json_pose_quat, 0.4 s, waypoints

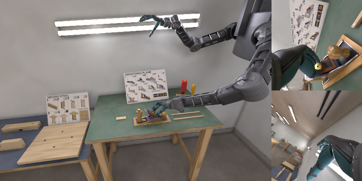R 720 127 651, 75 34 -57, 52 24 82, 96, tips 15 -12 123, 21 106 124, 4 106 125, -13 107 122. L 613 323 77, 65 28 -71, -48 87 -9, 25, tips 15 -24 125, 23 -64 126, 6 -63 125, -10 -43 56. Base. Camera 500 1078 680, 28 -83 -47, -95 -29 -5
{"right": {"position": [0.720, 0.127, 0.651], "rotation": [0.250, 0.477, 0.746, 0.391], "gripper": 0.096, "thumb": [0.015, -0.012, 0.123], "index": [0.021, 0.106, 0.124], "middle": [0.004, 0.106, 0.125], "ring": [-0.013, 0.107, 0.122]}, "left": {"position": [0.613, 0.323, 0.077], "rotation": [0.377, -0.247, 0.891, 0.054], "gripper": 0.025, "thumb": [0.015, -0.024, 0.125], "index": [0.023, -0.064, 0.126], "middle": [0.006, -0.063, 0.125], "ring": [-0.010, -0.043, 0.056]}, "base": [0.000, 0.000, 0.000]}

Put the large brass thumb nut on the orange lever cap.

{"right": {"rotation": [0.250, 0.477, 0.747, 0.391]}, "left": {"position": [0.610, 0.322, 0.074], "rotation": [0.350, -0.065, 0.925, 0.131], "gripper": 0.009, "thumb": [0.016, -0.038, 0.122], "index": [0.022, -0.058, 0.124], "middle": [0.006, -0.058, 0.123]}}
